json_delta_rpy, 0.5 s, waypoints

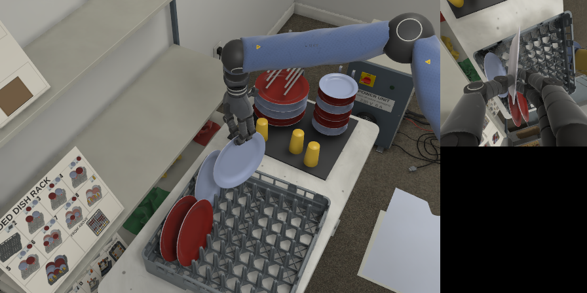R 903 -179 1095, -10 4 -99, -99 7 10, 0, tips 0 -9 175, 15 10 178, -15 10 178. Base. Camera 168 545 2219, 50 -43 -75, -67 -74 -1

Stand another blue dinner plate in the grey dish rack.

{"arm": {"position": {"x": 21.8, "y": 53.7, "z": -6.7}, "rotation": {"roll": -2.5, "pitch": -3.3, "yaw": 26.1}, "thumb": {"thumb_x": 0.0, "thumb_y": 20.0, "thumb_z": -10.0}, "index": {"index_x": 0.0, "index_y": -23.0, "index_z": -12.0}, "middle": {"middle_x": 0.0, "middle_y": -21.6, "middle_z": -11.7}}}
